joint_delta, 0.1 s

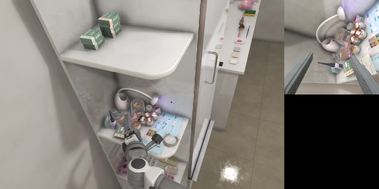R joints 95 -31 91 98 142 -48 154, 540 -30 149, 54 -77 -34, -43 10 -90, 80. Torso joints 123. Camera 226 356 792, 39 -60 -70, -89 -43 -12

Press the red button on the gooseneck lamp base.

R493501502500494488505500
